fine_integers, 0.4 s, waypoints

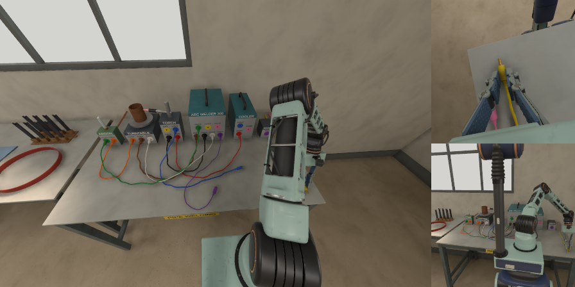R 327 -350 811, -43 -1 -90, -2 100 0, 14. Base. Head -4 46. Camera 0 129 1480, 69 -5 -72, -7 -100 0
32737,-34967,81137,254,-27008,86,1410,0,0,0,-707,8024

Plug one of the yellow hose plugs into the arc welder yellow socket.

32647,-28236,89635,6096,-26402,1395,105,-2,4,1,-683,8015
